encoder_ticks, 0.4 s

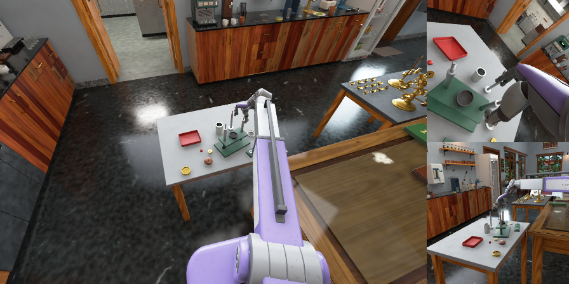R joints 20 89 188 27 -62 -49, 777 -173 226, 0 -1 -100, 93 37 0, 67, tips 14 6 122, 24 88 123, 6 88 122, -8 32 78, -18 32 70. Torso joints 703. Base. Head -12 49. Camera 33 154 920, 64 -14 -75, -21 -98 0
2274,3057,188,2352,1346,1490,67,14,6,122,24,88,123,6,88,122,-8,32,78,-18,32,70,703,0,0,2048,1909,2605

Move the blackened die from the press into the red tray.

2243,3054,161,2341,1360,1521,67,15,6,122,24,88,123,6,88,122,-8,32,78,-18,32,70,703,0,0,2048,1909,2605
